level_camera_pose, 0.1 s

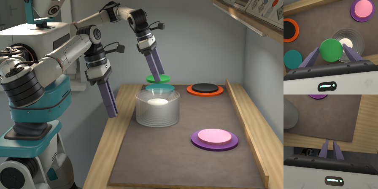R -105 432 1116, 25 97 -3, -10 0 -100, 20. L 67 420 1513, 33 94 -6, -20 0 -98, 102. Base. Camera 603, -1 32 95, 100 2 0
R474608529525597497490500400020 L517605628533594494480500402102 B500500500

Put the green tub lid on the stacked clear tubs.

L516606616533594490472500404095
